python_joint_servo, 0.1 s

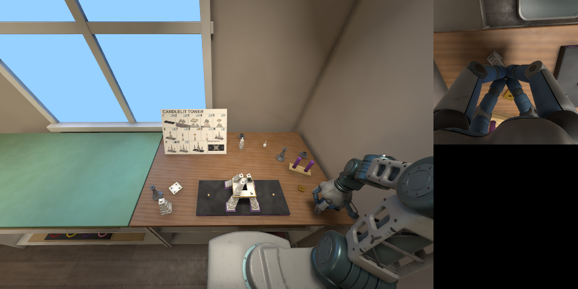R joints 89 -56 7 133 0 40 -75, 299 -318 89, 0 0 -100, 74 67 0, 5, tips 0 -11 158, 12 0 158, 0 13 158, -12 0 158. Torso joints 580. Base. Head 0 45. Camera 21 163 754, 71 0 -71, 0 -100 0
arm.servo_j([1.549, -0.972, 0.122, 2.323, -0.002, 0.692, -1.316])
arm.gripper.move(0.005)
arm.move_thumb(0.000, -0.011, 0.158)
arm.move_index(0.012, 0.000, 0.158)
arm.move_middle(0.000, 0.013, 0.158)
arm.move_ring(-0.012, 0.000, 0.158)
torso.move(0.580)
base.move(0.000, 0.000, 0.000)
head.move(0.001, 0.788)

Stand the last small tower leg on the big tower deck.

arm.servo_j([1.549, -0.972, 0.123, 2.323, -0.002, 0.690, -1.316])
arm.gripper.move(0.002)
arm.move_thumb(0.000, -0.008, 0.156)
arm.move_index(0.004, 0.000, 0.156)
arm.move_middle(0.000, 0.007, 0.155)
arm.move_ring(-0.007, 0.000, 0.156)
